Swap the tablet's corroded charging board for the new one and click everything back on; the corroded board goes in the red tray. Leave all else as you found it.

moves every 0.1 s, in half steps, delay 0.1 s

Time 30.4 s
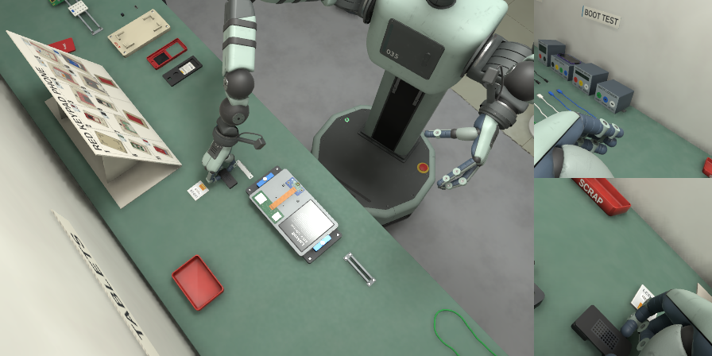C567 R467765367514599493425505434013t516521590i514557592m505538553r491536547e482684450 L575687342413549494486488598080t513510603i518411604m503411605r489410602e672669356

Rt499497500i499504500m500500501r500500501
Rm500499505r500499504
Ri500502499m500498506r500498505
Rt499499500m500499506r500498506
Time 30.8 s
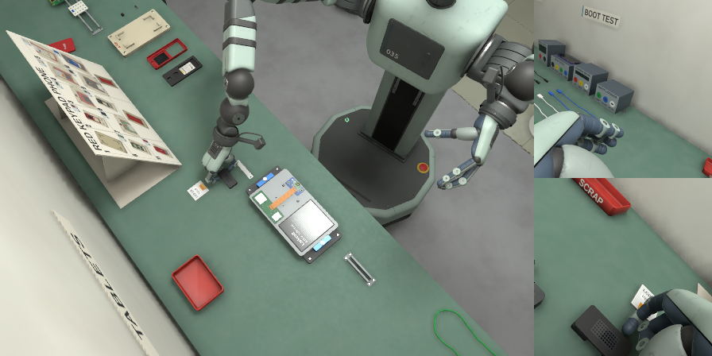C567 R467765367514599493425505434018t515518590i514561592m505537556r491535549e482684450 L575687342413549494486488598080t513510603i518411604m503411605r489410602e672669356

Rm500500505r500499505
hold
R501486502500498500500r500500502
R501466502498492501500
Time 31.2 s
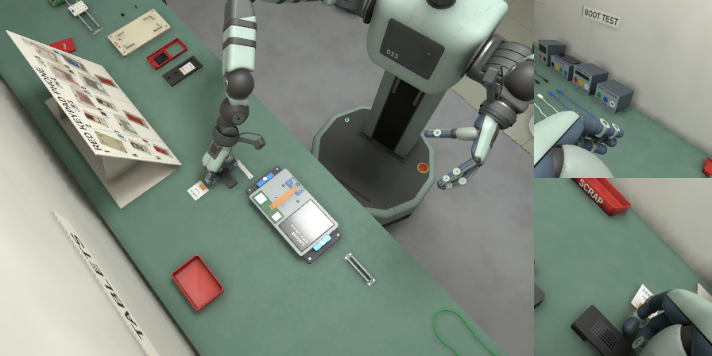C567 R467765367514599493426505434018t514518590i514561591m505536561r491534555e482684450 L575687342413549494486488598080t513510603i518411604m503411605r489410602e672669356

R507452500493482507500m500500501
R513454498487468516500
R520462494483458521500
R527470490480452525500
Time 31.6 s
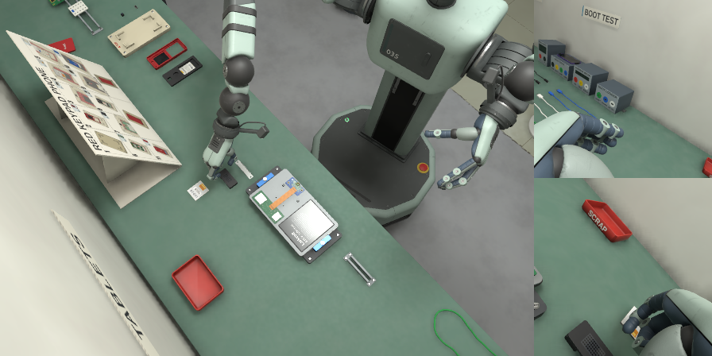C567 R468756367508599488438495422018t514518590i514561591m505536562r491534555e482680455 L575687342413549494486488598080t513510603i518411604m503411605r489410602e672669356

R535476484479450526500
R539482479481450526500
R546488475486450526500
R552492471492448524500e498510489
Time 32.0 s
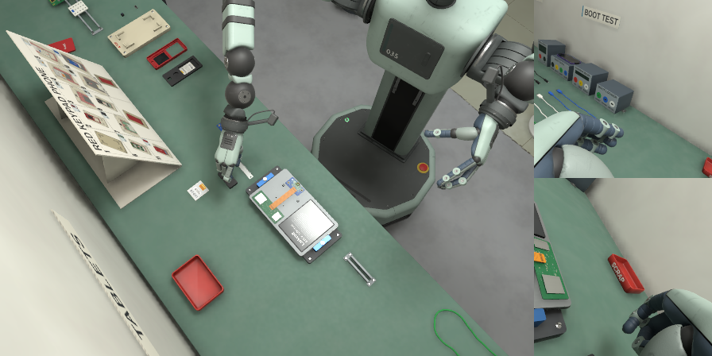C567 R474751363497597476469477408018t514518590i514561591m505536562r491534555e480681463 L575687342413549494486488598080t513510603i518411604m503411605r489410602e672669356

R556496468500444519500
R554496465510444512500
R554498462520446509500
R559500459525446502500
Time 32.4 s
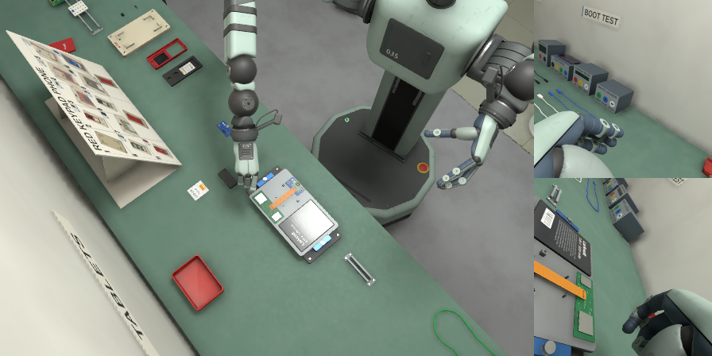C567 R487750355494597475516477404018t514518590i514561591m505536562r491534555e481681458 L575687342413549494486488598080t513510603i518411604m503411605r489410602e672669356

R559504462528448499500
R551506464529452498500
R541510471528456496500
R530514480524460496500
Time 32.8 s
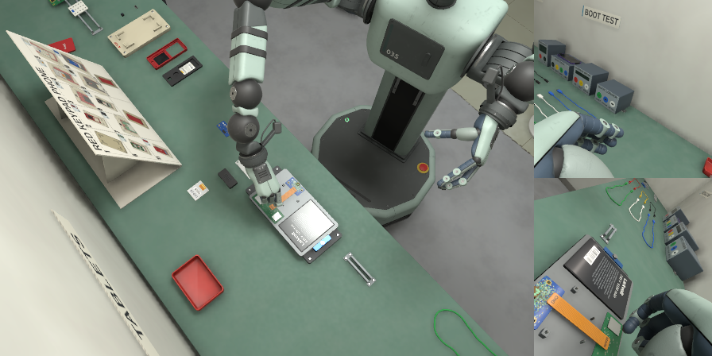C567 R497752348499600492547494412018t514518590i514561591m505536562r491534555e489679439 L575687342413549494486488598080t513510603i518411604m503411605r489410602e672669356

R520518490515470497500
R509524496506482498500
R504522502502492499500
R501512504
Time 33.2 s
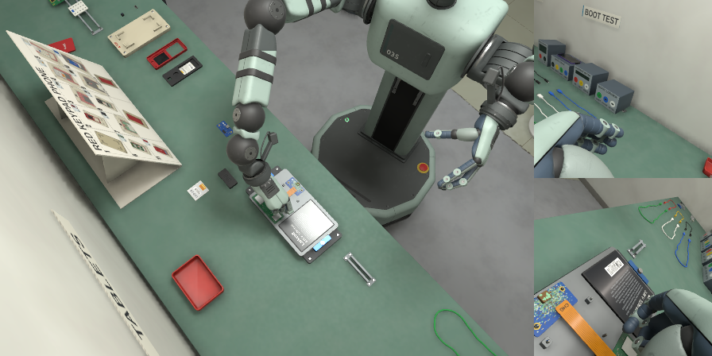C567 R503757345502600505566503425018t514518590i514561591m505536562r491534555e496683427 L575687341413549494486488598080t513510603i518411604m503411605r489410602e672669356

hold
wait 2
Rt500503500i500497500
R498502501498498501500t500505500i500495500
R497506502
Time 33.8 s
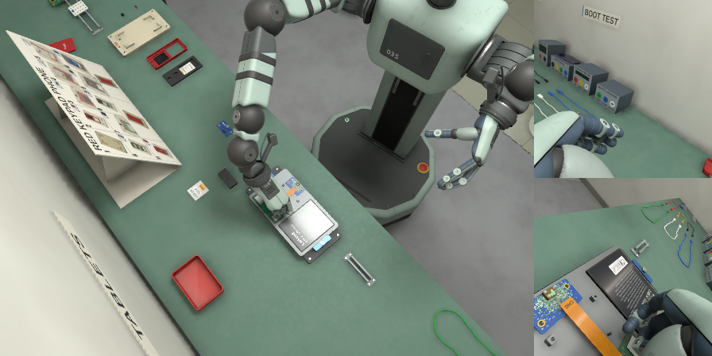C567 R503758345502600505566503425018t514518590i514561591m505536562r491534555e496684427 L575687342413549494486488598080t513510603i518411604m503411605r489410602e672669356

R498508504i500497500
R499508503t500502500
R501508502t499498500i500498500
R501506502t500501499i501496498m500500498r500500499
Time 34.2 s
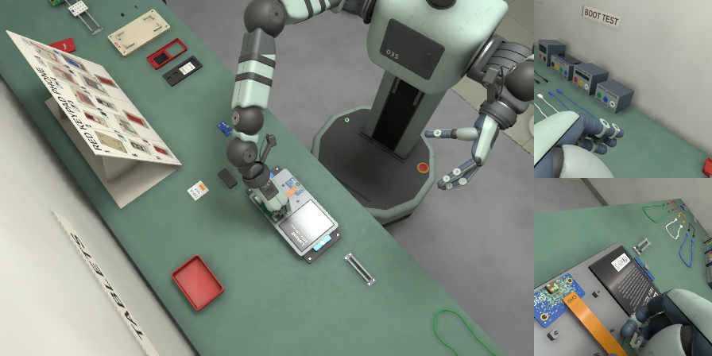C567 R502759345501600504567502426011t514523590i514556591m505536562r491534555e495685426 L575687342413549494486488598080t513510603i518411604m503411605r489410602e672669356

Rt500501500i500499500m500501500r500500501
Rt500501500i500499500r501500500
Ri499502501m500500501r500500501
hold
Rt500503500i500497500
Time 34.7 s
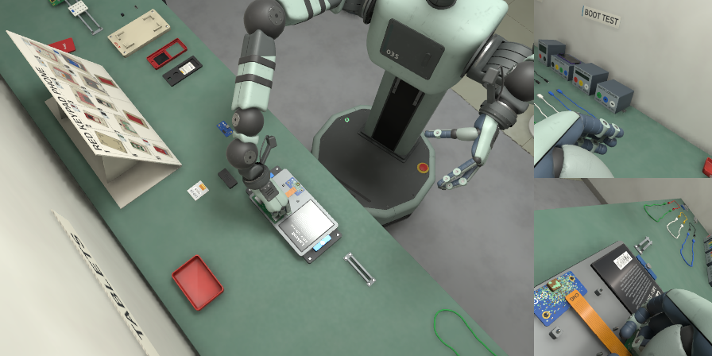C567 R502760345501600504567502426010t514523590i514555591m505537562r492534556e495685426 L575687342413549494486488598080t513510603i518411604m503411605r489410602e672669356

Rt501504500i501495500
hold
Rt500503500i500495500
Rt500498500i500495500
Ri500495500
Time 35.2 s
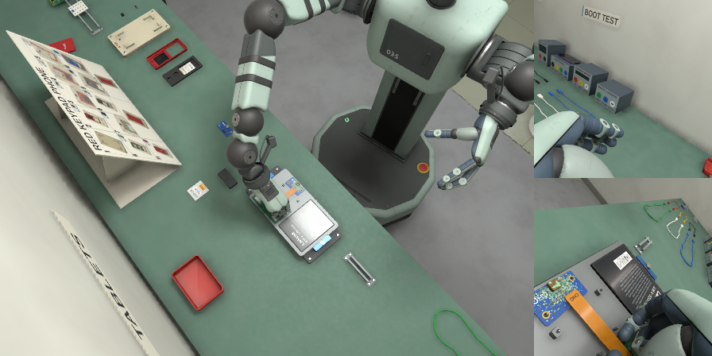C567 R502760345501600504567502426004t515526590i515550591m505536562r491534556e495685426 L575687342413549494486488598080t513510603i518411604m503411605r489410602e672669356

Rt500500499i500499499
Rt500503499i500498498m500500498r500500498
Rm500500497
Rt501504499i501497498r500500497
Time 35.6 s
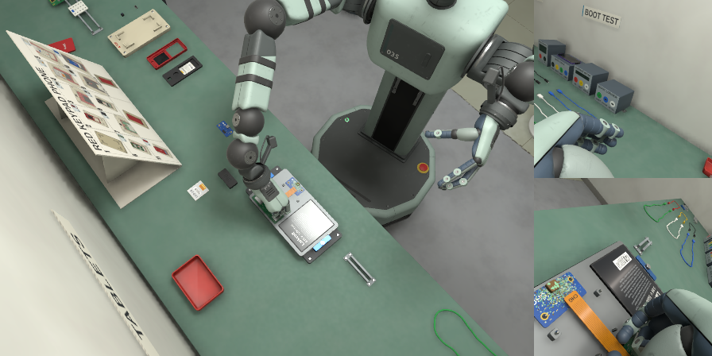C567 R502760344501600504567502426004t514526590i515548591m505536562r491534555e495685426 L575687341413549494486488598080t513510603i518411604m503411605r489410602e672669356

Ri501496499m500500497
Rr500500498
Rm500500498r500501498
Rt500504499m500500498
Rr500501498
hold
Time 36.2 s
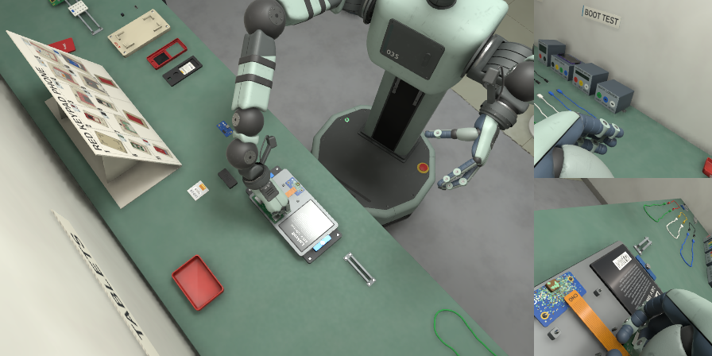C567 R502760344501600504567502426003t515527590i516548591m505537557r491535551e495685426 L575687341413549494486488598080t513510603i518411604m503411605r489410602e672669356

R501498504
hold
hold
R501496504
hold
hold
R499494503
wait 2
R501494504
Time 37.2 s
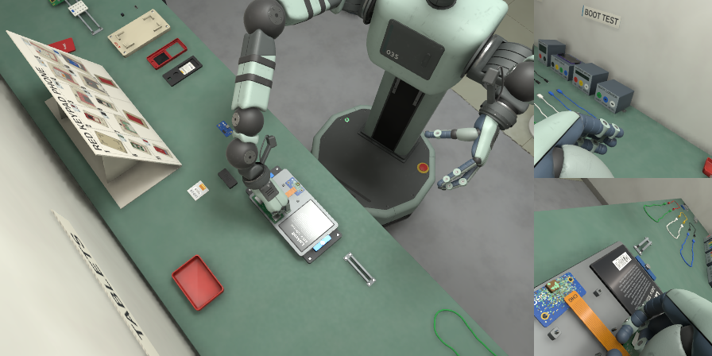C567 R502760345501600504567503426002t514527591i516548592m505537556r491535550e495685426 L575687341413549494486488598080t513510603i518411604m503411605r489410602e672669356

Rt501505498i501494498
R499492503
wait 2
R501494504
hold
R501492504
hold
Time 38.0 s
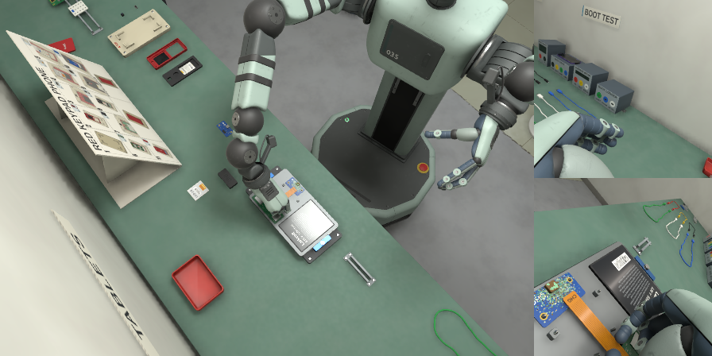C567 R502759344501600504567502426002t515527592i516548593m505537556r491535550e495685426 L575687341413549494486488598080t513510603i518411604m503411605r489410602e672669356

hold
hold
R501498502
hold
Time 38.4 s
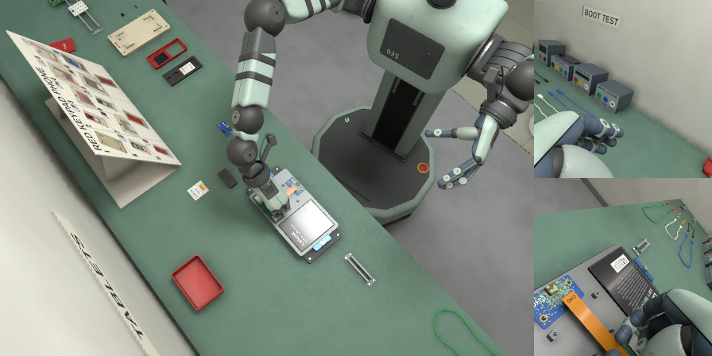C567 R502758345501600504567502426002t515527591i516547593m505537556r491535550e495684426 L575687342413549494486488598080t513510603i518411604m503411605r489410602e672669356

R499496503
R499496503
R499496503
R501496502
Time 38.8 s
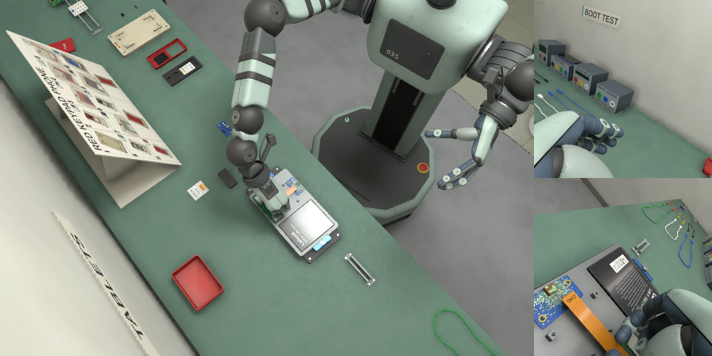C567 R502758345501600504567502426002t515527591i516547593m505537556r491535550e496684426 L575687342413549494486488598080t513510603i518411604m503411605r489410602e672669356

R501496502
hold
hold
hold
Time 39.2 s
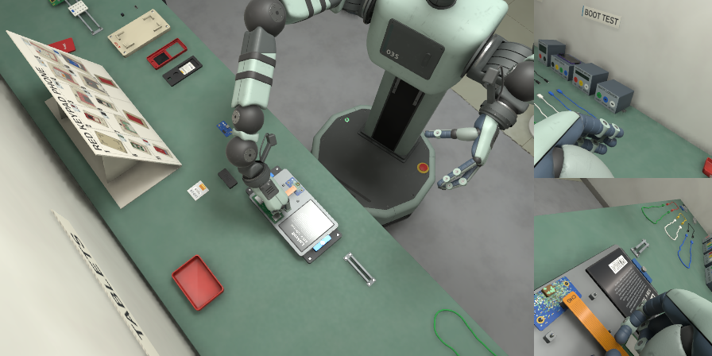C567 R502758345501600504567502426002t515527591i516547593m505537556r491535550e496684426 L575687342413549494486488598080t513510603i518411604m503411605r489410602e672669356

R499492503
R501486504
R499474510497500502500
R496468519491500504500
R486470540478502510500
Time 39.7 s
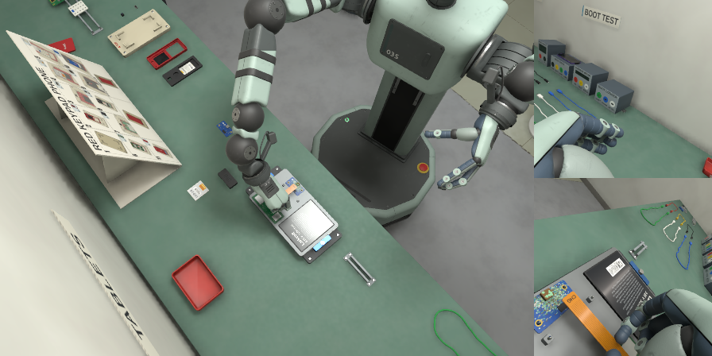C567 R502755345501600504567502426002t515527591i516547593m505537556r491535550e495682428 L575687341413549494486488598080t513510603i518411604m503411605r489410602e672669356

R479480564465500516500e450474602
R473488587460500519500
R470494601466500517500
R470500603488500510500
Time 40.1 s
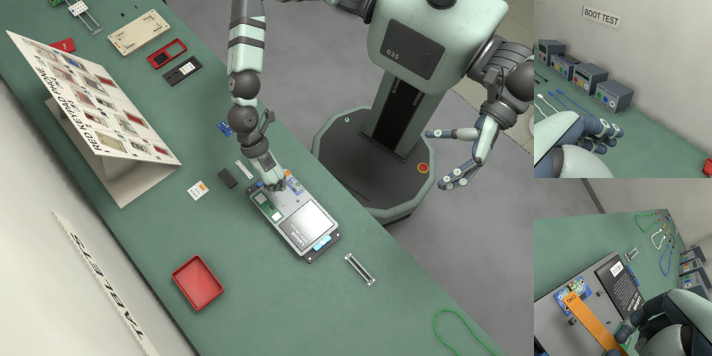C567 R497750356490598481567493426002t515527591i516547593m505537556r491535550e486676448 L575687342413549494486488598080t513510603i518411604m503411605r489410602e672669356

R467508596510500501500
R470518575528500489500
R477526553537500480500
R484534534536500479500
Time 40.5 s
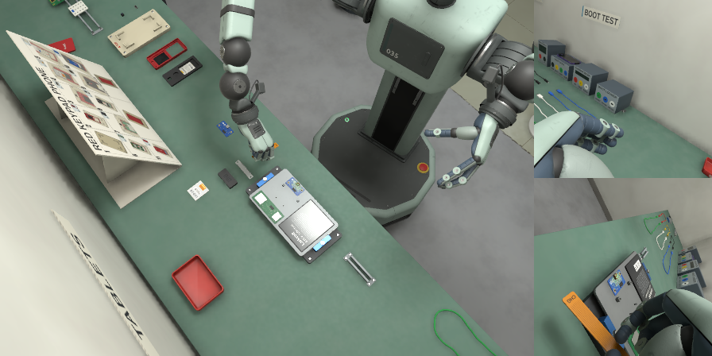C567 R490752376488598484567495426002t515527591i516547593m505537556r491535550e483674464 L575687342413549494486488598080t513510603i518411604m503411605r489410602e672669356

R490542521528500481500
R495542510517500489500
R499536506
R502520503
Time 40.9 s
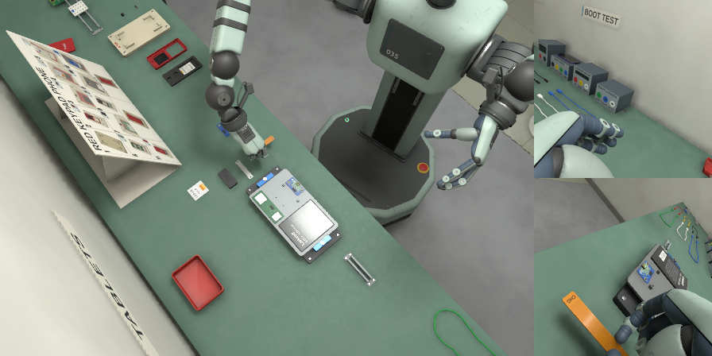C567 R487759381501600504566502425002t515527591i516547593m505537556r491535550e483677458 L575687341413549494486488598080t513510603i518411604m503411605r489410602e672669356

hold
hold
R500498500
Rt501506496i500496497
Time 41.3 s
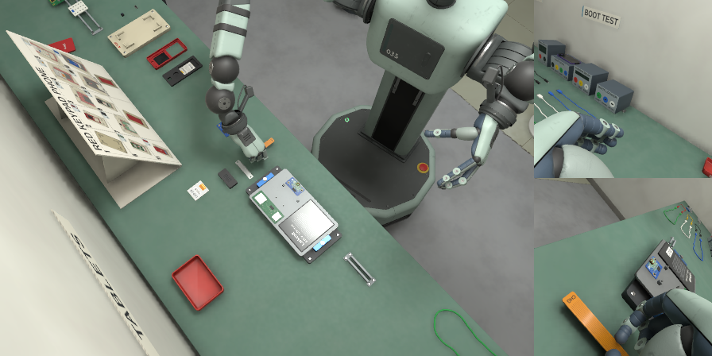C567 R487763382501600505567503425002t515527591i516547593m505537556r491535550e482679457 L575687342413549494486488598080t513510603i518411604m503411605r489410602e672669356

R501502502
R501504502
R501508502
R501508502
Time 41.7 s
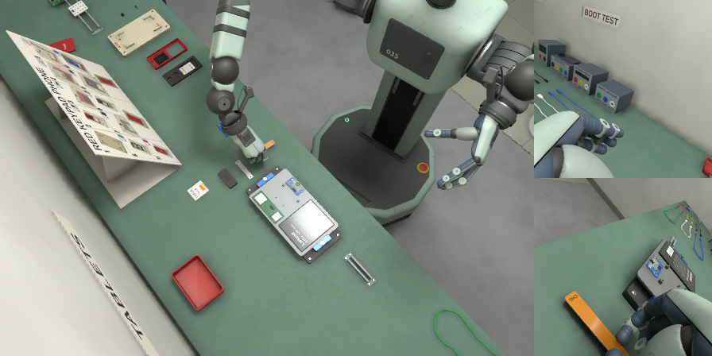C567 R487764382501600505567503425002t515527591i515548592m505537556r491535550e482679457 L575687342413549494486488598080t513510603i518411604m503411605r489410602e672669356

R501508502t501506497i501494497m500501498r500501498
R501508502t501507497i501493497m500500498
R501508502m500500498
R501508502t501506497i501494497m500501498r500501499
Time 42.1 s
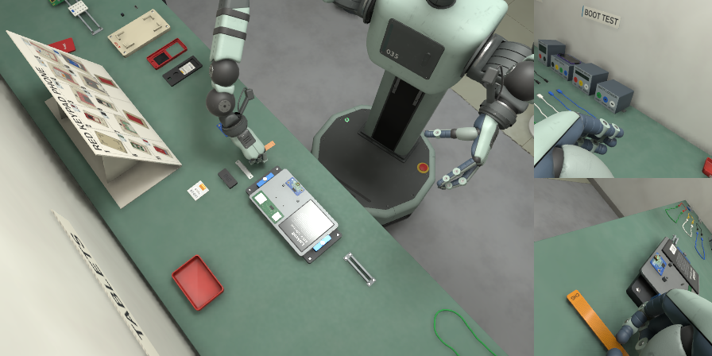C567 R487766381501600504567503425002t515527590i515548593m506537555r491536548e482680456 L575687342413549494486488598080t513510603i518411604m503411605r489410602e672669356

R501498502t501505498i501495498m500501500
Rm500500501r500500501
hold
hold
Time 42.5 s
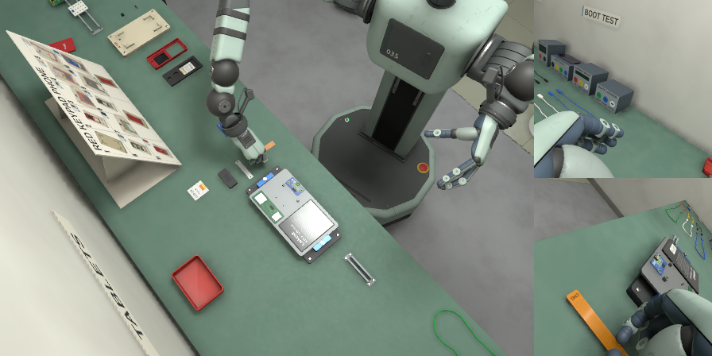C567 R487766381501600505567503425003t515527591i515548593m506537554r491536548e482680456 L575687342413549494486488598080t513510603i518411604m503411605r489410602e672669356

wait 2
Rt501504498i501497498
R499500503t500501500i500499500
Rt500499500i500501500
hold
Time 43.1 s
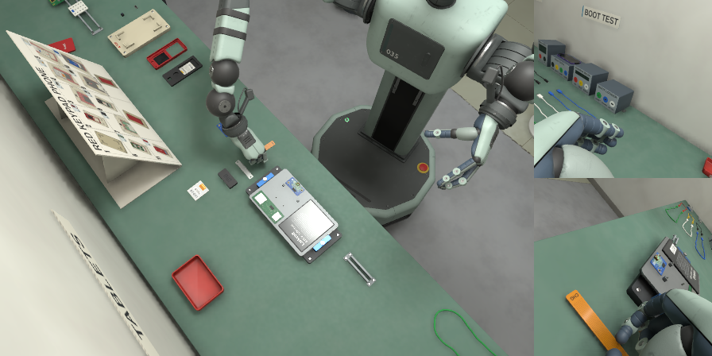C567 R487766381501600505567503425003t515527591i516548593m506537555r491536549e482680456 L575687342413549494486488598080t513510603i518411604m503411605r489410602e672669356

Rt500498500i500502500
Rt500498500
Rt500496500i499504500
Rt500495500i499509500m500500502r500499502
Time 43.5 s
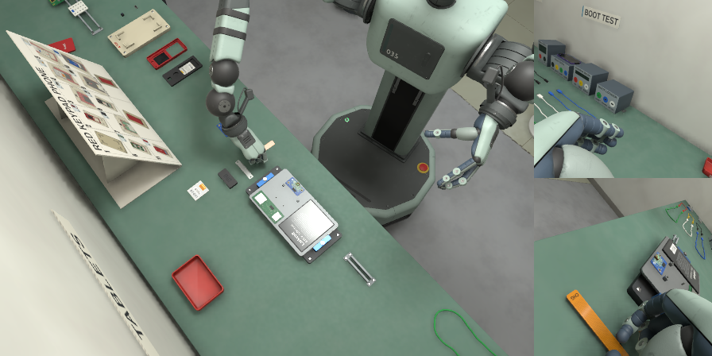C567 R487766382501600505567503425005t515525591i516549592m506537555r491536549e482680456 L575687342413549494486488598080t513510603i518411604m503411605r489410602e672669356

Rt499497500i498510499m500500505r500499504
Rt499500500i499508499r500498505
R501498502498500501500t500501500i499505499m500500505r500499504
R503498501496500505500t500501500i500499500r500499503
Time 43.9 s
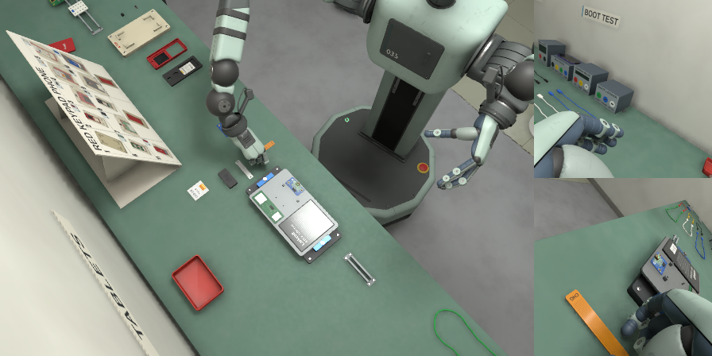C567 R487766382501600505567503425013t515522591i514557592m506537558r491535551e482680456 L575687342413549494486488598080t513510603i518411604m503411605r489410602e672669356

R504498502492500510500i500497500
R502498503489500512500m500500501
R502496503487500513500i500498500
hold
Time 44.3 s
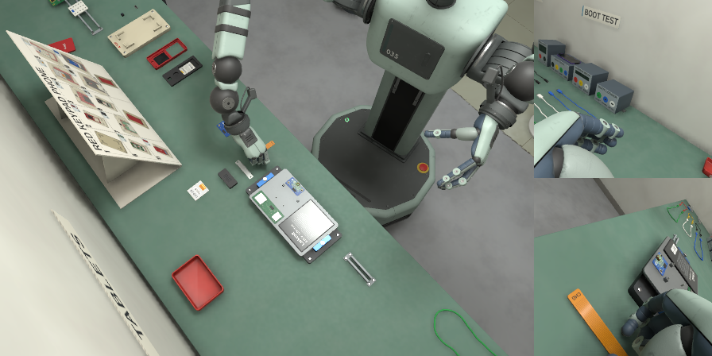C567 R487766382495600500566503425012t514523591i514557591m506537562r491534555e482679458 L575687342413549494486488598080t513510603i518411604m503411605r489410602e672669356

R501494502498500504500
R501488502
R503486501
R501490502
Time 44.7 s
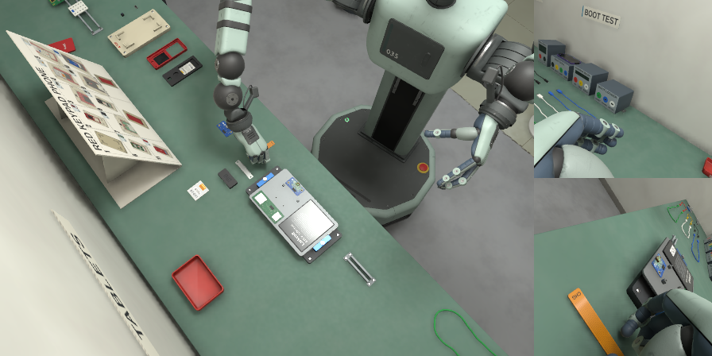C567 R487764381491600496566503425011t514523591i514556591m506537562r491534555e482677460 L575687342413549494486488598080t513510603i518411604m503411605r489410602e672669356

hold
hold
R501496502t500499500i500501500
R503478501497504499500t499495500i499504500
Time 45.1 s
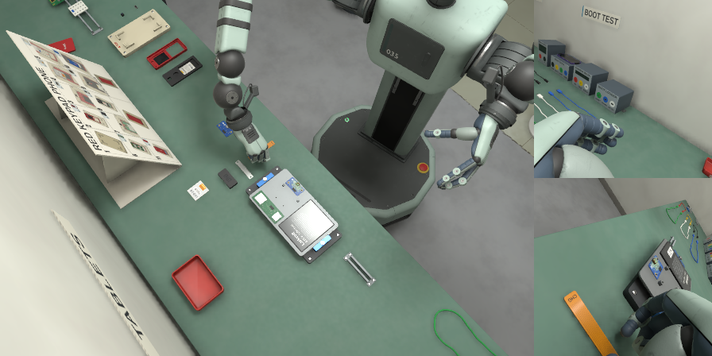C567 R487763382491600496566503425011t514523591i514556591m506537562r491534555e483677460 L575687342413549494486488598080t513510603i518411604m503411605r489410602e672669356

R503460501496512501500t499494500i499505500
R508454497487528502500
R514460493478540503500
R520470490472548501500i500501500
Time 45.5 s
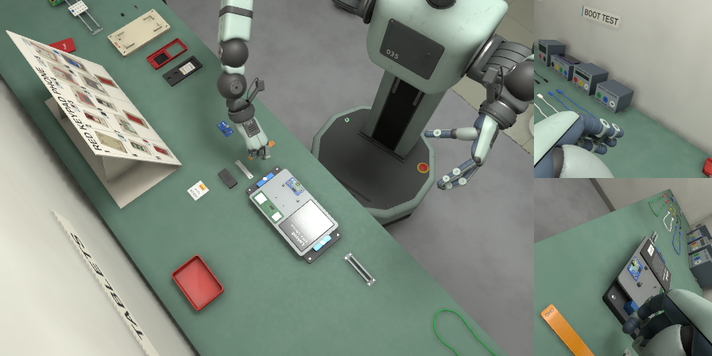C567 R488757381490599493558500419018t514518591i514561591m506537562r491534555e483674466 L575687342413549494486488598080t513510603i518411604m503411605r489410602e672669356

R523476485468550499500
R528482481468550495500
R531486478470550491500e491520504
R534488471476550485500
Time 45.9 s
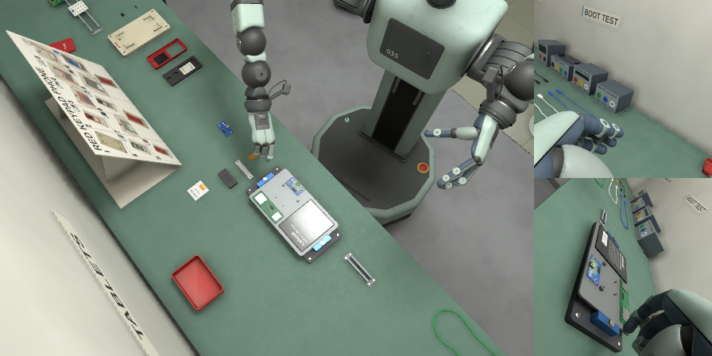C567 R493751376485595473521477405020t513517591i514562591m506537562r491534555e482676474 L575687342413549494486488598080t513510603i518411604m503411605r489410602e672669356

R536492467483550478500
R541496461491550472500
R544498457498550468500
R543500455507550467500
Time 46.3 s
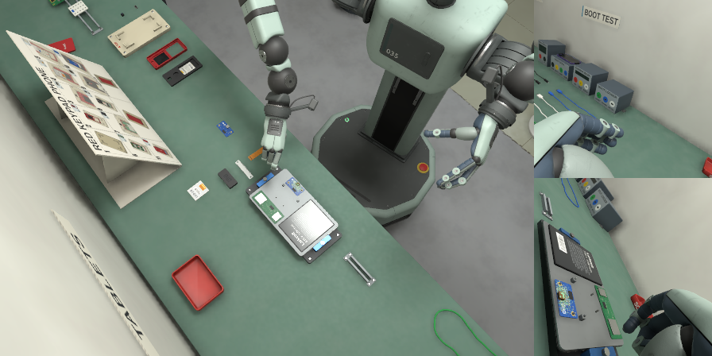C567 R501750369491595469481468407020t513517591i514562592m506537562r491534555e483675464 L575687342413549494486488598080t513510603i518411604m503411605r489410602e672669356

R540500459515548469500
R534502464520548472500
R526506471521546474500e560486416
R520512480520542480500e546502432
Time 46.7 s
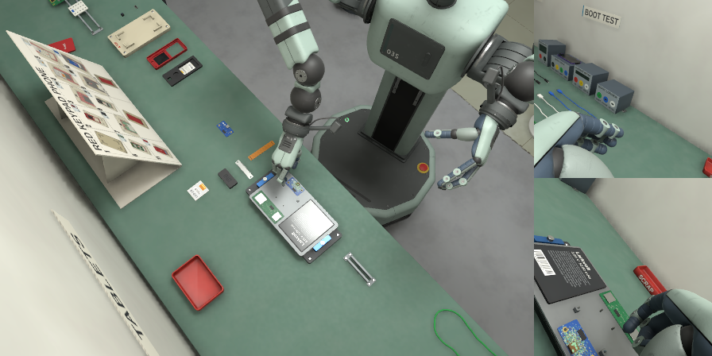C567 R510751360503598481445486418020t513517591i514562592m506537562r491534555e495666442 L575687341413549494486488598080t513510603i518411604m503411605r489410602e672669356

R515516486516536485500
R507522493509526492500
R503524498502514496500
R501516502
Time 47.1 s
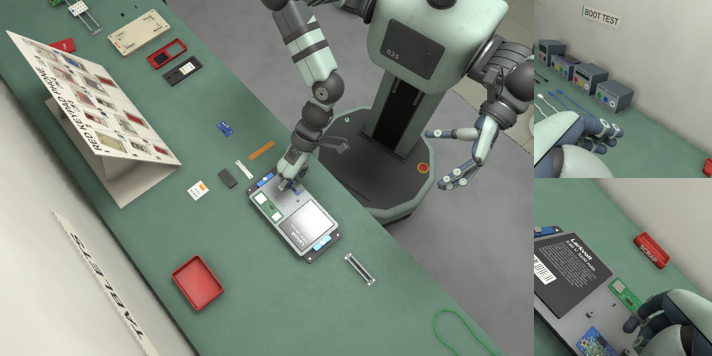C567 R514755357509599489426500432020t513517591i514562592m506537562r491534555e504667430 L575687341413549494486488598080t513510603i518411604m503411605r489410602e672669356

R499506503500502500500
hold
R499498503
hold
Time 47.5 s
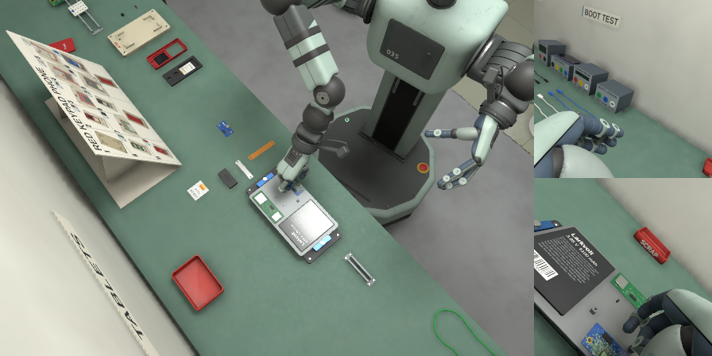C567 R514757357509599490425500433020t513517591i514562592m506537562r491534555e504668428 L575687342413549494486488598080t513510603i518411604m503411605r489410602e672669356

R498502501
R500506500
R501510502
R499510503
R501510504
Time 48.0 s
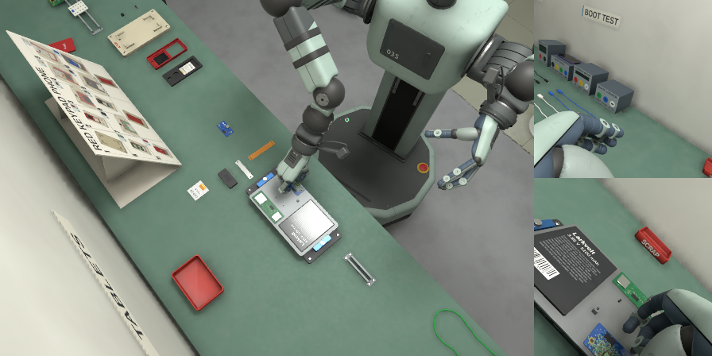C567 R514758357509599489425500433020t513517591i514562592m506537562r491534555e504669427 L575687342413549494486488598080t513510603i518411604m503411605r489410602e672669356

R499510503
R499506503
hold
hold
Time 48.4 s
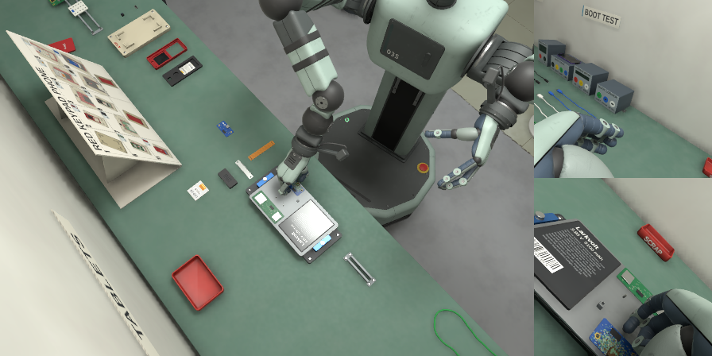C567 R514761357509599489425500433020t513517591i514562592m506537562r491534555e504670426 L575687341413549494486488598080t513510603i518411604m503411605r489410602e672669356

Rt500502500i500498500
Rt501505500i501495500
hold
Ri501495500
Rt500502500i500495500
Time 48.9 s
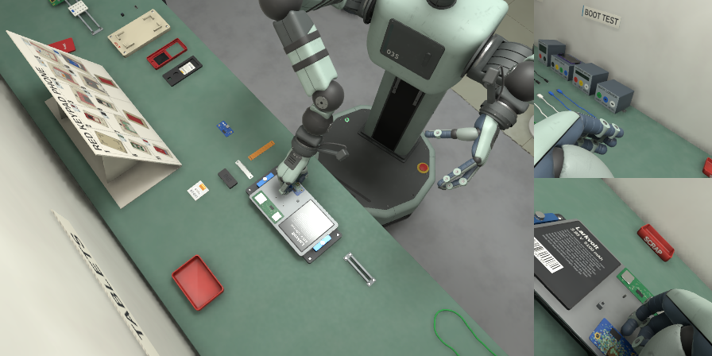C567 R514760357509599489426500433013t514521591i515557591m506537562r491534555e504670426 L575687341413549494486488598080t513510603i518411604m503411605r489410602e672669356

Ri500495500
Rt500498499i500499499
Rt500501499i501497498m500500499r500500499
Rt500503498i501496497m500500497r500500497
Rt500503499
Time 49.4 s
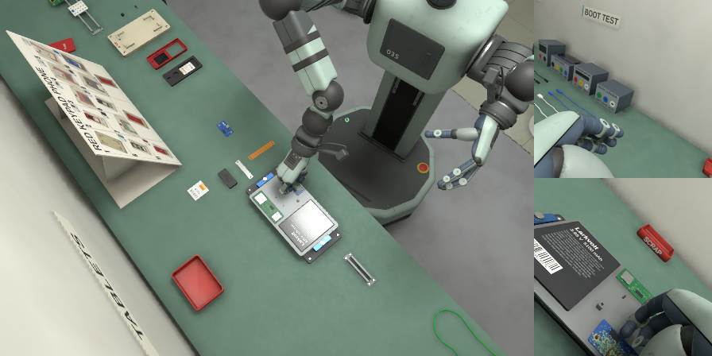C567 R513760357509599489425500433013t514521590i515556592m506537562r491534555e504670427 L575687341413549494486488598080t513510603i518411604m503411605r489410602e672669356

Rt500504499i500494498m500500497
Ri501493498m500500497r500500498
Rr500500498
Rm500500497r500500498
